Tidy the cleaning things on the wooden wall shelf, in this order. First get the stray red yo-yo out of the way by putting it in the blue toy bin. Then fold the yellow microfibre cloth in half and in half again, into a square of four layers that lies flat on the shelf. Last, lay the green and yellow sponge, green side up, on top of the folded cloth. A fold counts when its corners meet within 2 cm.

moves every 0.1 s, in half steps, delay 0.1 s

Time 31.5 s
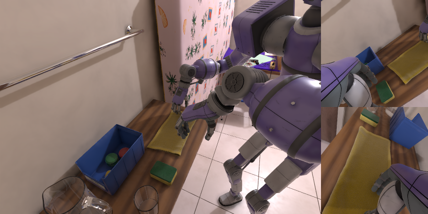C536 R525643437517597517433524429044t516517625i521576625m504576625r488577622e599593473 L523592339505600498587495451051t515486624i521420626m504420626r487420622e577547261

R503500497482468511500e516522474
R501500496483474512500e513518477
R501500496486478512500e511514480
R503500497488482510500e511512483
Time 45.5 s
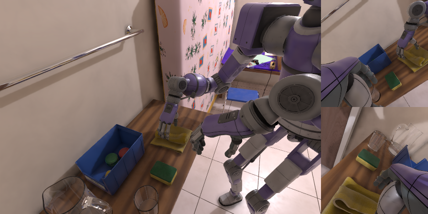C536 R505637389500600499447500415080t515499624i521594625m504595625r488595622e576609447 L530584318499600500588501452051t515486624i521420626m504420626r487420622e601541250

R500514503483500509500
R501526501
R501532499
R500534497e508506486
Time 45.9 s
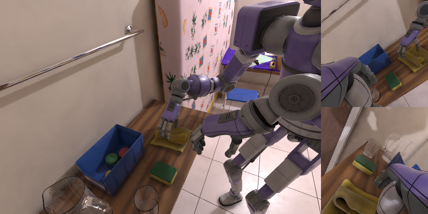C536 R505639390492599487448485416080t515499624i521594625m504595625r488595622e584609449 L530584318499600500588501452051t515486624i521420626m504420626r487420622e601541250

R494524492
R489516482
R482508469
R475504460
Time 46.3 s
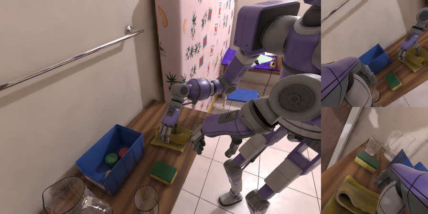C536 R504645388493599487448485416080t515499624i521594625m504595625r488595622e584611445 L530584318499600500588501452051t515486624i521420626m504420626r487420622e601541250

R470500453
R468496449
R467494447
R468492446
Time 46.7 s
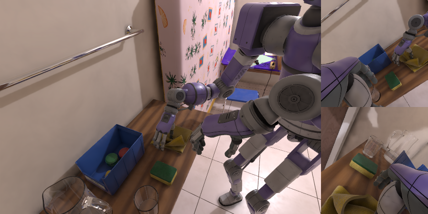C536 R497645378493599487448485416080t515499624i521594625m504595625r488595622e576612438 L530584318499600500588501452051t515486624i521420626m504420626r487420622e601541250

R471486451
R476478461
R484464474
R491452486
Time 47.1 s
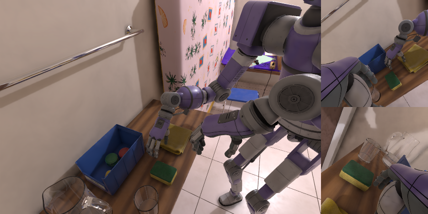C536 R491642367493599487448485416080t515499624i521594625m504595625r488595622e568611430 L530584318499600500588501452051t515486624i521420626m504420626r487420622e601541250

R500454497
R502458504
R502476504
hold
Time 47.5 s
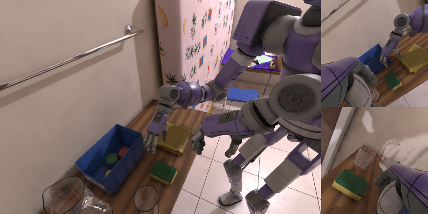C536 R490632366493599487448485416080t515499624i521594625m504595625r488595622e565610429 L530584318499600500588501452051t515486624i521420626m504420626r487420622e601541250

hold
R506502470506498497500e495502473
R515504437510496495500e483498454
R520506417514494494500e466488463
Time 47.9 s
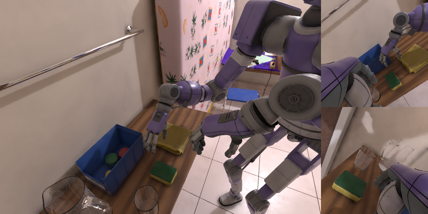C536 R491631364494599488448487415080t515499624i521594625m504595625r488595622e564610427 L530584318499600500588501452051t515486624i521420626m504420626r487420622e601541249

R521510413514494494500e453478478
R517518431511496494500e458478483
R514522450508496494500e470482483
R507516471e484490491
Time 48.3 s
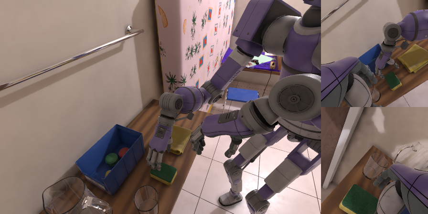C536 R495634347498600498451498413080t515499624i521594625m504595625r488595622e555606420 L530584318499600500588501452051t515486624i521420626m504420626r487420622e601541250

R503506491500500500500
R500500500
hold
R500502500t500502500i500498500m500498500r500498500
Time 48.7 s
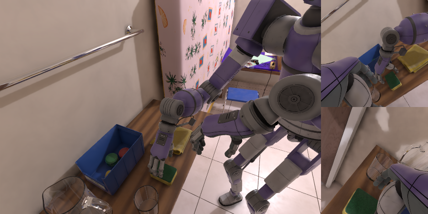C536 R496636343500600500452500412080t515499624i521594625m504595625r488595622e553604419 L530584318499600500588501452051t515486624i521420626m504420626r487420622e601541250

R500518500t501507501i500495501
R500536500t500502500i500498500
R500546500
R499546501
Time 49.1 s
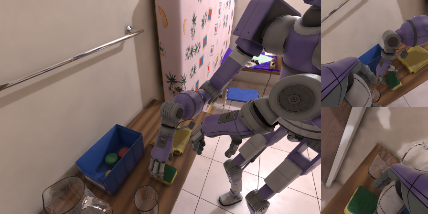C536 R496641343500600500452500412074t515503625i521591626m504593625r488593622e555605419 L530584318499600500588501452051t515486624i521420626m504420626r487420622e601541250

R499538501t500499500i500501500
R500526500499500499500
R500514500
R500504500
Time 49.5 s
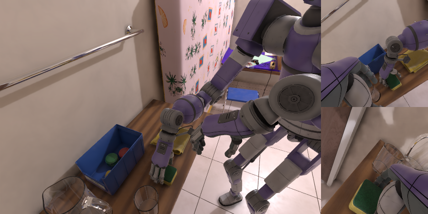C536 R496649343501600500452500412076t515501625i521592625m504593625r488593622e556606419 L530584318499600500588501452051t515486624i521420626m504420626r487420622e601541250

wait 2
Rt500505500i500494500m500494500r500495500
Rt500510500i500490500m500490500r500490500
Rt500504500i500498500m500499500r500494500
Rt500499500i500499500m500499500r500499500
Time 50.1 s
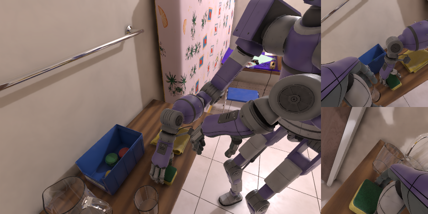C536 R496649343500600500452500412067t515506625i521587625m504588625r488588622e556606419 L530584318499600500588501452051t515486624i521420626m504420626r487420622e601541250

Rt500503500i500497500m500497500r500497500
Rt500503500
hold
Rt500500499i500499500m499500500r500498500
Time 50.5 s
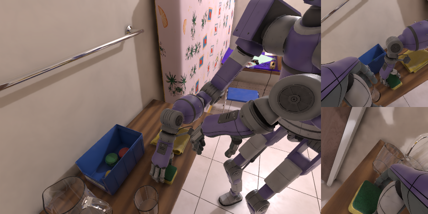C536 R496649343500600500452500412062t515508625i521584625m504584625r488584622e556606419 L530584318499600500588501452051t515486624i521420626m504420626r487420622e601541250

Rt500507500i500496500m500498500r500495500
Rt501515499i500492499m500496499
Rt501519498i500489499m500494499r500495500
Rt501517498i500490499m500494499r500495500
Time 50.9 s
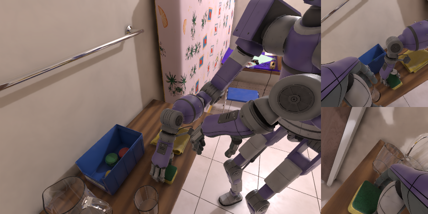C536 R496649343500600500452500412056t515511624i521581625m504582625r488581622e556606419 L530584318499600500588501452051t515486624i521420626m504420626r487420622e601541250

Rt500511499m500494500r500493500
Rt499506500r500493500
Rt499504500i500496500r500493499
Rt499503500m500497500
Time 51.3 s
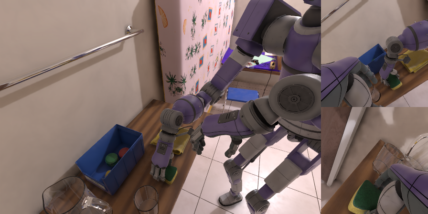C536 R496649343500600500452500412044t516518624i521576625m504577625r487576622e556606419 L530584318499600500588501452051t515486624i521420626m504420626r487420622e601541250

Rt499503500r500495499
Rt499503500i500497500r500496500
R500486500t499503500i500498500m500499500
R500462500
